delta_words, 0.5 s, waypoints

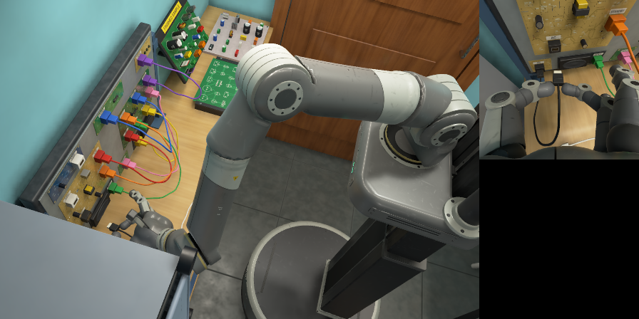R -197 963 410, -73 58 37, 47 3 88, 10, tips 0 -20 159, 30 95 177, 0 14 160, -30 95 176. Base. Camera 1946, 10 83 56, 99 -11 0

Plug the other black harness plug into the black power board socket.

R left 38 down 2 away 18 tipaway 4 ccw 5 tipleft 4 close 10t500506496i500499500m500490495r500500500 B500500500
